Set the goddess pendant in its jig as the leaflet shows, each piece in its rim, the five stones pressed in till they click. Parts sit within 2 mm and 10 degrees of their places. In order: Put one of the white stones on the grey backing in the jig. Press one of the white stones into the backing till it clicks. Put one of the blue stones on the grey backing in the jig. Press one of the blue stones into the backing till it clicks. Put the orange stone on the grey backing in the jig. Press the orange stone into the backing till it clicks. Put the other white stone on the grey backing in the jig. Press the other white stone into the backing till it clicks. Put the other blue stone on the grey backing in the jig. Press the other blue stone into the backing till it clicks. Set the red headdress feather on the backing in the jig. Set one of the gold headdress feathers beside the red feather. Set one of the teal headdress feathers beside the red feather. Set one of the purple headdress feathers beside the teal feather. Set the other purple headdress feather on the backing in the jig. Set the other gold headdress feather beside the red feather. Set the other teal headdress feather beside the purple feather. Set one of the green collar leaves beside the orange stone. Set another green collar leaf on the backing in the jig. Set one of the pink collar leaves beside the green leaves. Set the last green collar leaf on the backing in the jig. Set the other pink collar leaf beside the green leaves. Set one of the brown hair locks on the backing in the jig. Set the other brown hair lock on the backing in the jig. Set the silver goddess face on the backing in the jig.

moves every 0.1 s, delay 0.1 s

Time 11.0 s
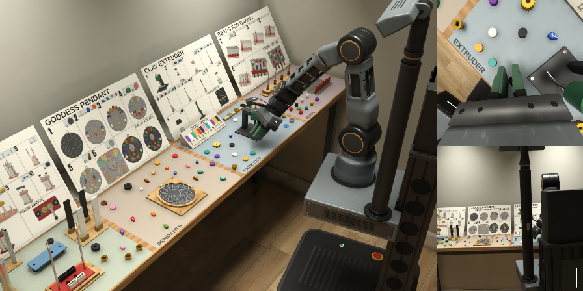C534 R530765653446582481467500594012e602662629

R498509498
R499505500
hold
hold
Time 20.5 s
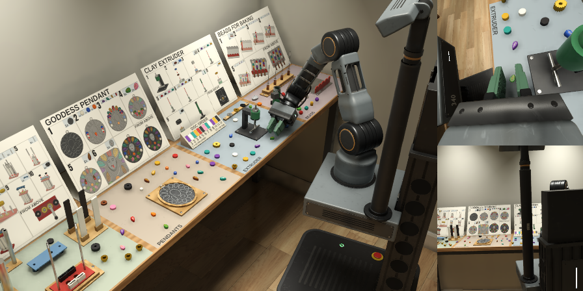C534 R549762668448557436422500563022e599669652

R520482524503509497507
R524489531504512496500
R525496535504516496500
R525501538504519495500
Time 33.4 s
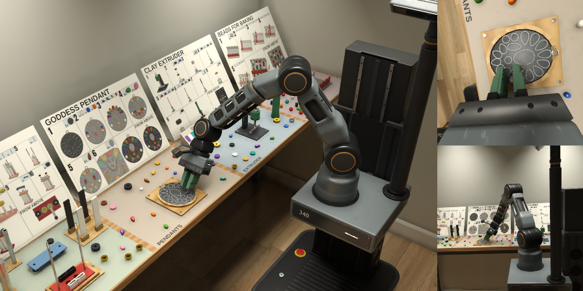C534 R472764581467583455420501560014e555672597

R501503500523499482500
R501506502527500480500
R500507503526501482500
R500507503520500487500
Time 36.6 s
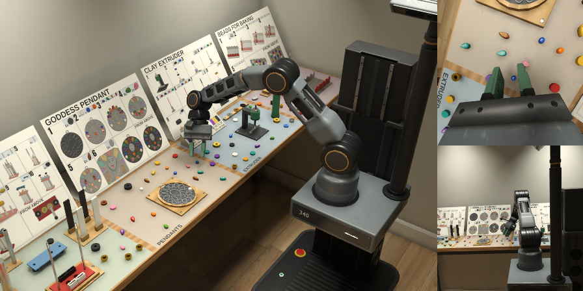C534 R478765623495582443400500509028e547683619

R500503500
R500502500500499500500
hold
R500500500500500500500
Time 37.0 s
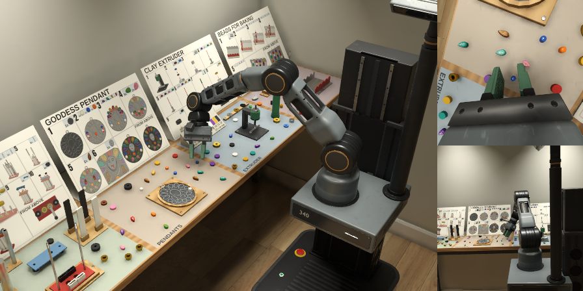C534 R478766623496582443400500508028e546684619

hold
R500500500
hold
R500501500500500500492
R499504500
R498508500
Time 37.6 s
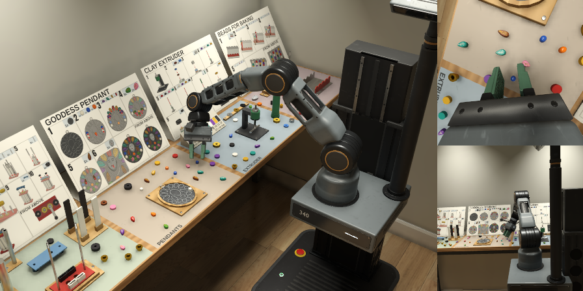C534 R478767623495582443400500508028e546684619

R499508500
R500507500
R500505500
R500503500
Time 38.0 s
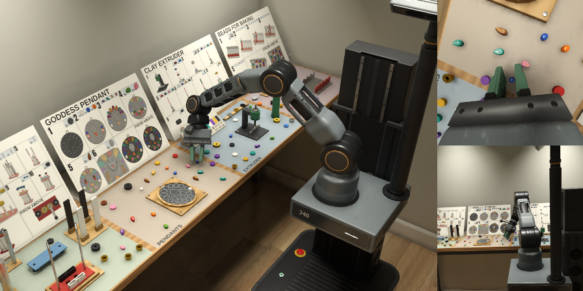C534 R477769623495582443400500508020e545686620

R500501500
R500500500500500500490
hold
R500500500
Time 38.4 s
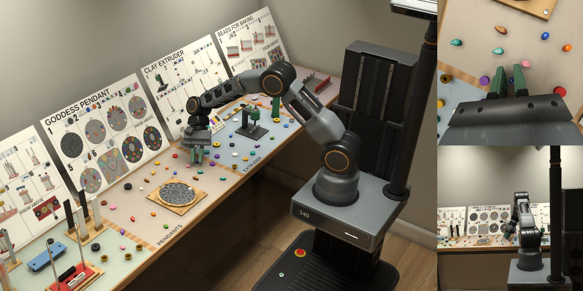C534 R477770623495582443400500508012e545686620

R500500500500500500497
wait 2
R500495500
R500489499
R499481493
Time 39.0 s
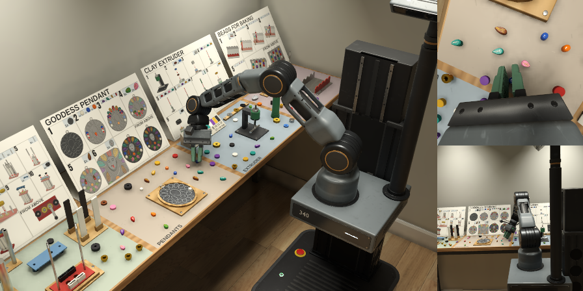C534 R477768623495582443400500508011e545685620

R497476485500498500500
R495478472500497500500
R493484459500496500500
R491492447500495500500
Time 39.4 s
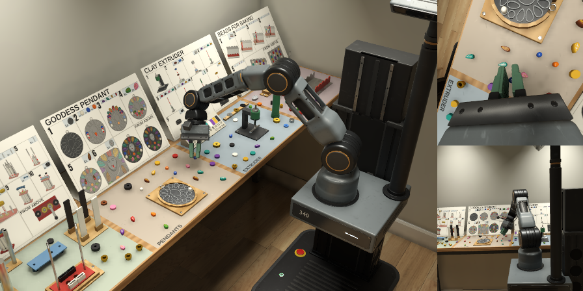C534 R475759611497582443400500504011e547680613

R490498442500494500500
R490501445500494500500
R491503453500495500500
R494508466500497500500
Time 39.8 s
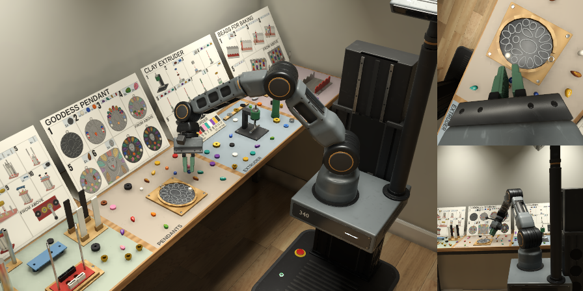C534 R472759588503582443400500496011e545680604

R497512480
R499512492499499500500
R499509498
hold
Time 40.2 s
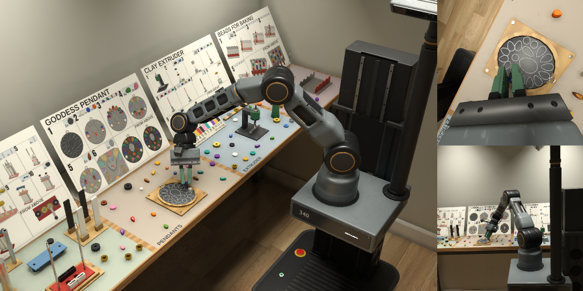C534 R471764583504582443400500494011e542682602

R500501500
hold
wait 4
R500502500500500501500
R500504500
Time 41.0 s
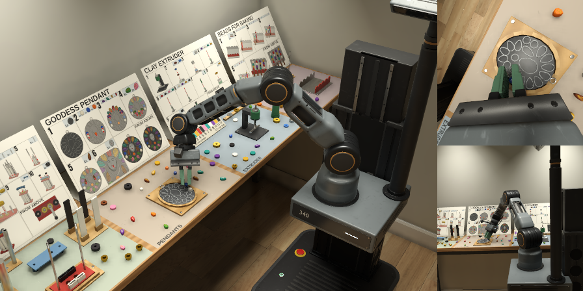C534 R471764583503582442400500494011e542682602

R500505500
R500505500
R500504500
R500502500500500500503
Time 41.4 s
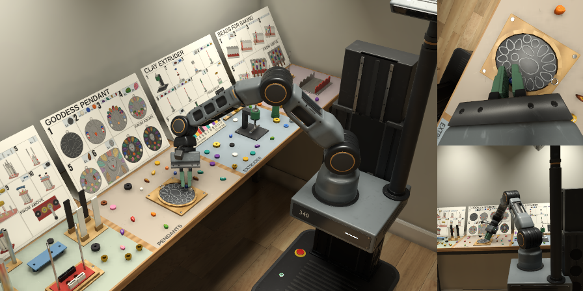C534 R471766583503582442400499494011e542683602

R500501500
hold
hold
hold
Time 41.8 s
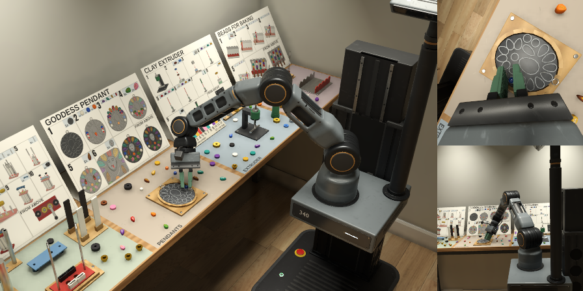C534 R471766583503582442400499494014e542683602

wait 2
R500496500
R500492501502500499486
R499494504510500500500
R499499507520500501500
R500503510529500501500
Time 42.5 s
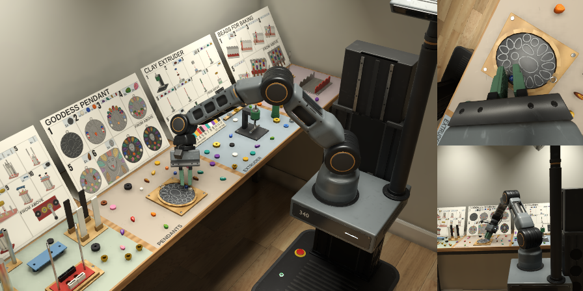C534 R471765584503587451400500494008e544681600

R500505513534500501500
R499505512530500502500
R499506509523500502500
R499508506513500501500
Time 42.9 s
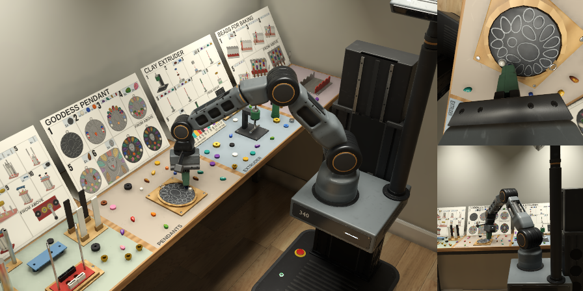C534 R470767589500600492400500494000e546679593

R500509502505500500500
R500509501
R501513500
R501513500
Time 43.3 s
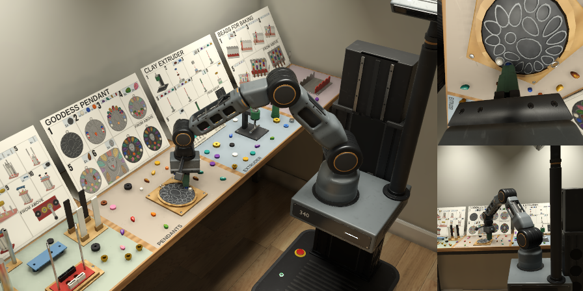C534 R470768590499600500400499494000e545679593

hold
hold
R501507501
R501501501
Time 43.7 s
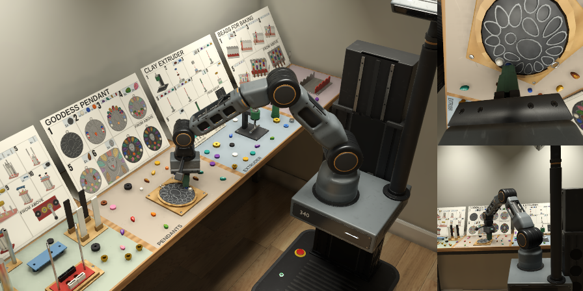C534 R470768590499600499400499494000e545679593

R501491500
R500481501500500500528
R497480503498501500500
R494487507495501500500
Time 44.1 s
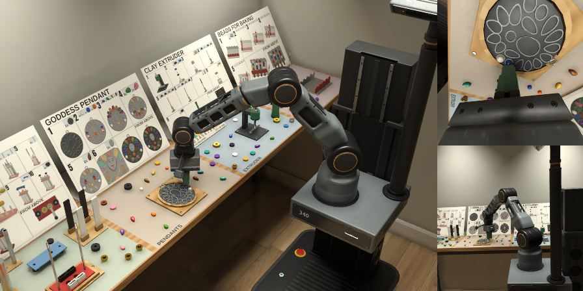C534 R470763590500600499400499494000e547678593

R488493515489502500500
R482496524482504499500
R475497532477506499500
R472497536474506501500
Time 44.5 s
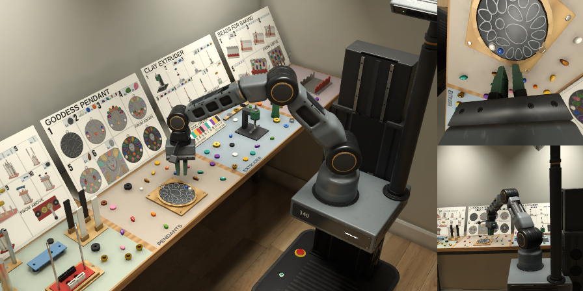C534 R462760599500597475400500500026e541683602

R473499535475506502500
R477504530478505501500
R484510521484504501500
R490515513490502501500
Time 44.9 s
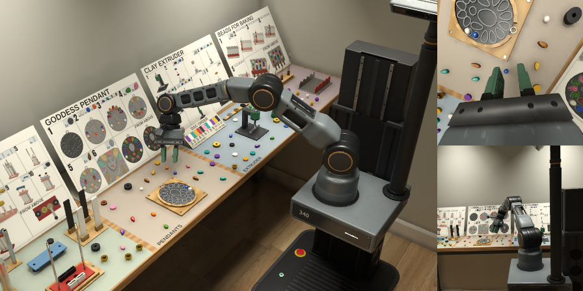C534 R453760611497585448400500507028e533698615

R496513505496501501500
R499509502
R500505500
hold
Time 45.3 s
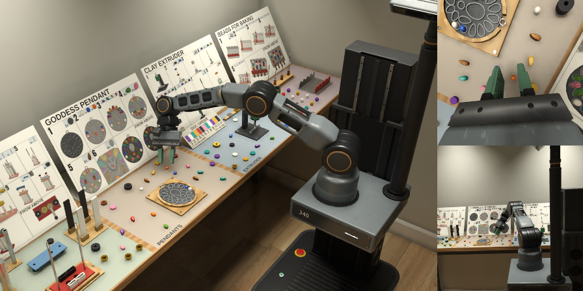C534 R451765614495582443400500508028e531702617

R500502499
R500501500
hold
hold
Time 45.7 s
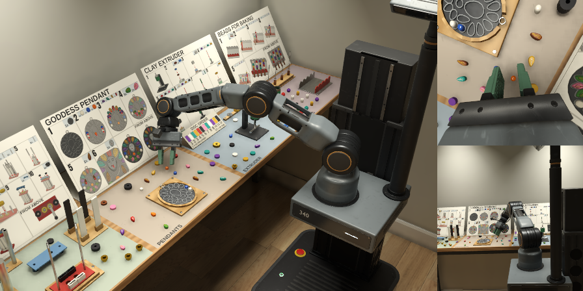C534 R451766614495582443400500508028e531702617

hold
R499504500499500500492
R498508500
R499509500
R500507500
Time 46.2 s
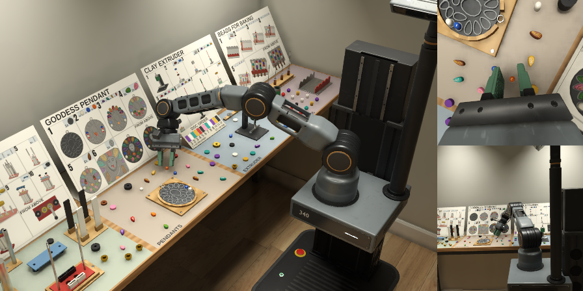C534 R451768614495582442400500508028e530704617

R500505500
R499503500
hold
hold
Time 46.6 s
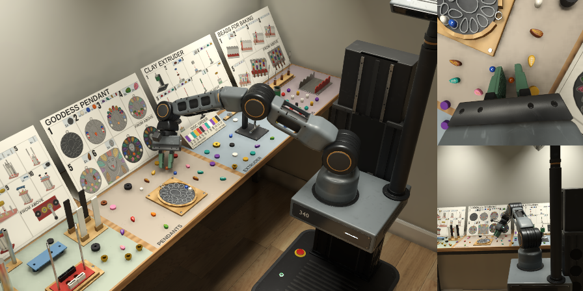C534 R450770614495582442400500508020e530705617

R501500500500500500490
hold
R500500500
R500500500500500500497
hold
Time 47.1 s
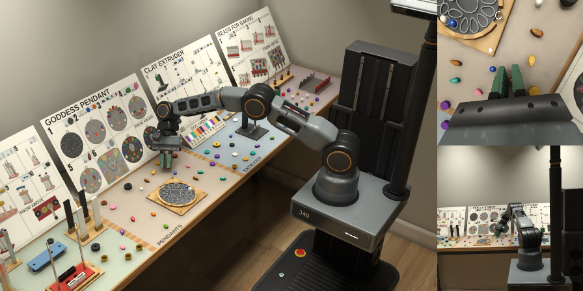C534 R451770614495582442400500508011e530705617

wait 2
R500495500
R500489499
R502480495500499500500
R504475488
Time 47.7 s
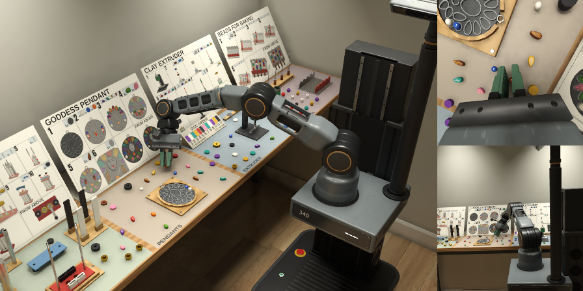C534 R451765613495582442400500508011e531702617

R509478477500498500500
R514485467500497500500
R517492459500496500500
R519497454500495500500
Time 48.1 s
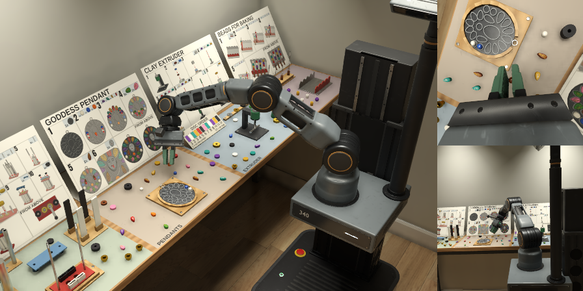C534 R458758597498582442400500503011e536692610

R520499451500495500500
R520500452500495500500
R518501457500496499500
R515503463500496499500
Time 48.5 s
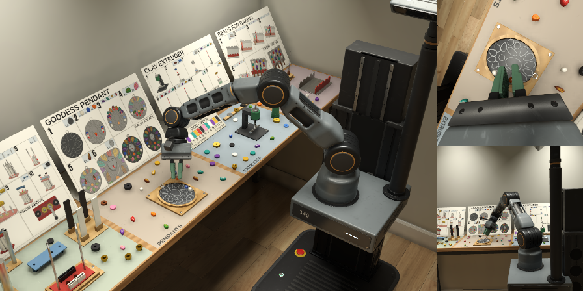C534 R465759580502582442400500497011e541683601

R510507473500497500500
R506512484
R503511493
R501508498
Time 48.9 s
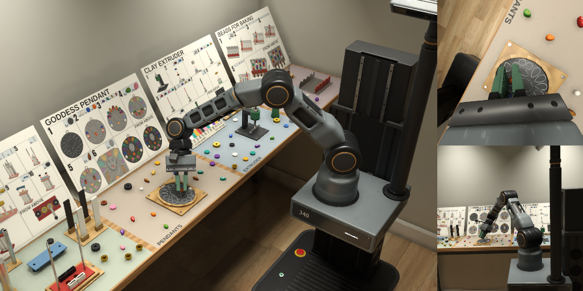C534 R468763572503582443400500494011e542683597

R500504500
hold
hold
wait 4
R500502500
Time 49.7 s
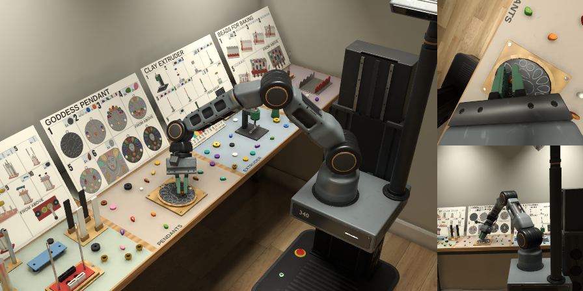C534 R468764572503582442400500495011e541683597

R500505500
R500506500
R500505500
R501503500
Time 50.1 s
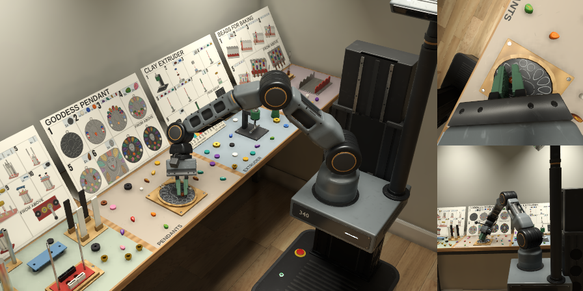C534 R468766572503582442400500494011e540684597

R501503500500499500503
R500501500
R500500500500500500500
R500500500
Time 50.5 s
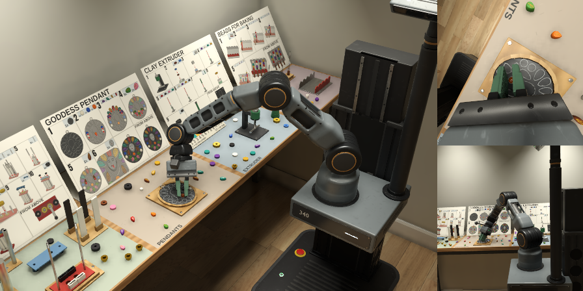C534 R469767572504582442400500494014e540684597

hold
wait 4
R500495500
R500491500502500500486
R500493500510500501500
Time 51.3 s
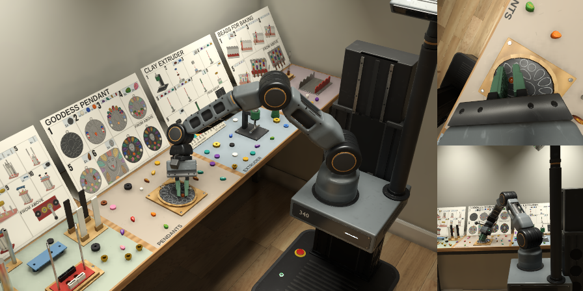C534 R469765572503582443400500494014e541683597

R500498500520500501500
R500503501529500501500
R500505502533500501500
R499506502530500502500
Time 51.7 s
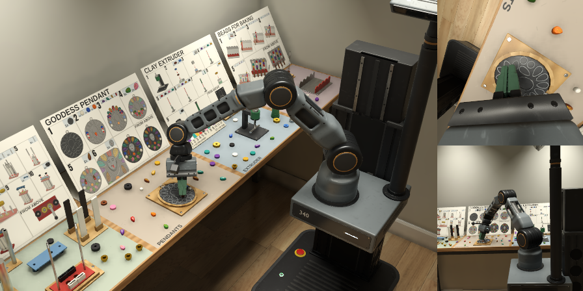C534 R469765572502596472400500494000e544680590

R499506501524500502500
R500508501513500501500
R500509500
R500510501
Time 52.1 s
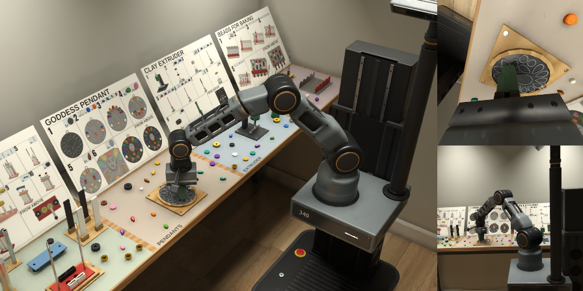C534 R469768573500600499400500494000e544681586

R500512501
R501512500500500499500
R501512500
hold
